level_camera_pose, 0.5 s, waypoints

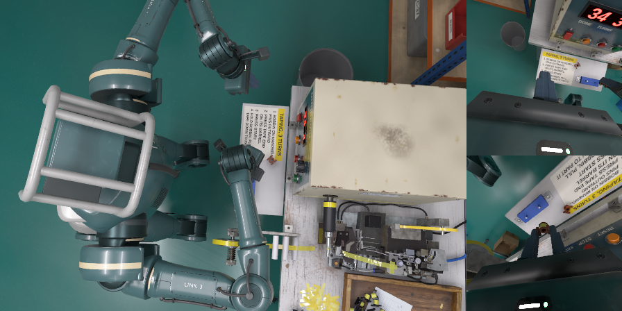R 52 1155 135, 23 97 -6, 48 -6 88, 23. L 51 1053 367, 45 89 -4, -9 0 -100, 0. Base. Camera 2012, 0 99 16, 100 0 0
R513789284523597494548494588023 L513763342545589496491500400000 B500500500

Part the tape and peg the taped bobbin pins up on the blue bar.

R512805285530594486541500591016
